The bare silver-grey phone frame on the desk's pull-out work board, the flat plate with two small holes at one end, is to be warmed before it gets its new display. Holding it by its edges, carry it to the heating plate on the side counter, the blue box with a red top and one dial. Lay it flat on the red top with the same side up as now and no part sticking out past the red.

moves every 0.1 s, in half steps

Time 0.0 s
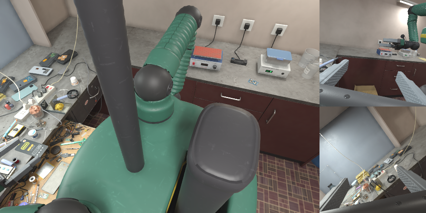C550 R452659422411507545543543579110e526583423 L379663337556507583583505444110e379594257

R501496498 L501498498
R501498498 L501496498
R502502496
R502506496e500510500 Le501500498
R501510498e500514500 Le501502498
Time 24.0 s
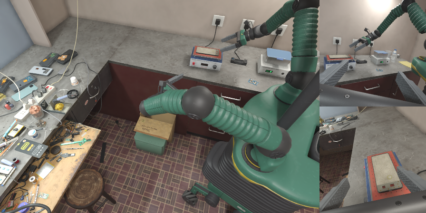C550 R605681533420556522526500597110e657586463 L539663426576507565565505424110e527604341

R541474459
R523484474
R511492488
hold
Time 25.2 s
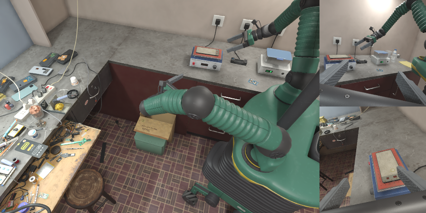C550 R611677527420556521525500597110e659583459 L539663426576507565565505424110e527604341

hold
hold
hold
hold
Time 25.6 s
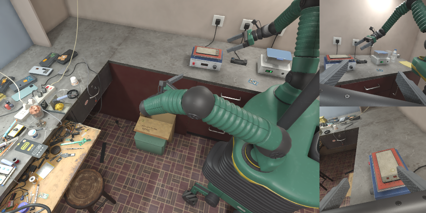C550 R611677527420556521525500597110e659583459 L539663426576507565565505424110e527604341

done
